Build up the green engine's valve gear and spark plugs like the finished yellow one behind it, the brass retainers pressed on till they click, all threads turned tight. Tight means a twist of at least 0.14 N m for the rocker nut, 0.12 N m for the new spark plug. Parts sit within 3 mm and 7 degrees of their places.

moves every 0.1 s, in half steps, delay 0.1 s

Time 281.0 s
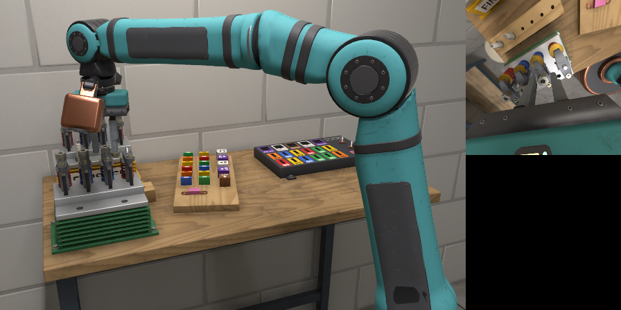C520 R428585489500600500599500516028

hold
hold
hold
hold
R502496499500500500472
hold
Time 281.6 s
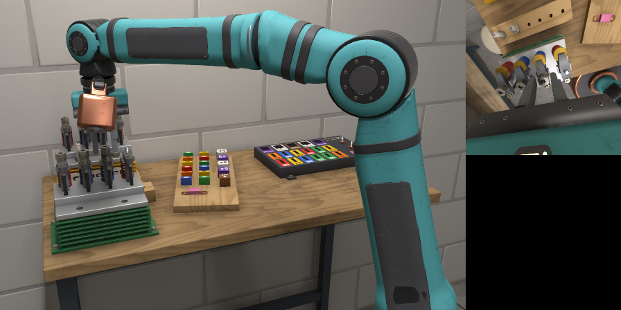C520 R428585489500600500596500529028

hold
hold
R504496499500522500500
R504496499500564500500
R504496499500608500500
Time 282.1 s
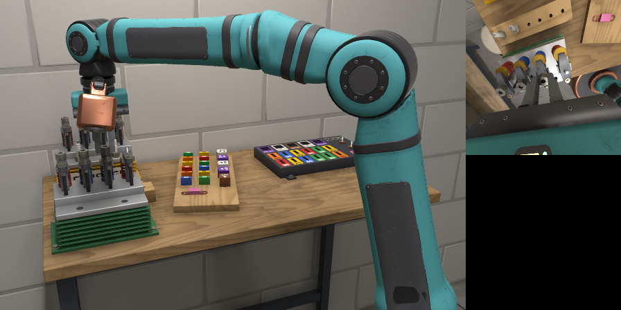C520 R428585489500600500596500527018

R504496499500636500500
R504498499500648500500
R504498499500652500500
R504498499501654498500
R504496499501654498500
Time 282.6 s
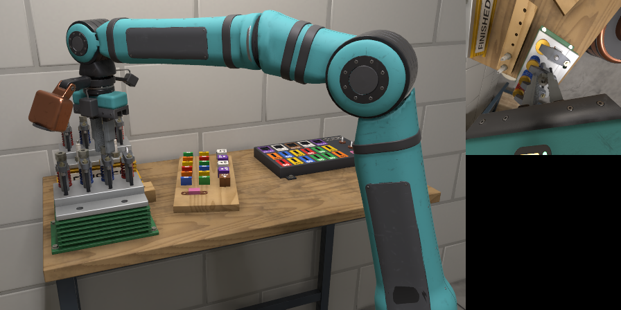C520 R428585489500600500585500447018

R504496499501654498500
R504496499501654498500
R505496497501656498500
R505496497501656498500
R505496497501656498500
